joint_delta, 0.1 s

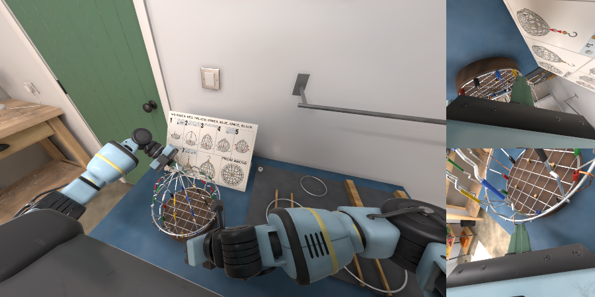R joints 95 7 -103 119 -139 52 -93, 283 160 103, 10 65 -75, 66 -61 -44, 0. L joints 54 47 -24 79 100 -90 54, 507 313 102, 1 -75 -66, 67 -49 56, 0. Torso joints 456. Base. Head 18 40. Camera 164 26 582, 73 24 -64, 31 -95 0

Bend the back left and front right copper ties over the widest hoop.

R506507510547494534525501 L547489492451497471490501 B500500500 E500500
